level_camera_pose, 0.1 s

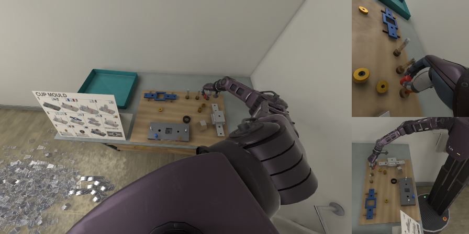R 202 645 513, 0 100 0, -69 0 73, 12, tips 12 26 104, 21 50 106, 6 50 105, -8 34 50, -18 33 45. Base. Head -28 62. Camera 722, 0 88 47, 100 0 0
R550661378500600500431500573012t500500500i500500500m500500500r500500500l500500500 B500500500 E500500

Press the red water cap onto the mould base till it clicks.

R546650371500600500426500568000t501508498i498494498m500498499l500501499
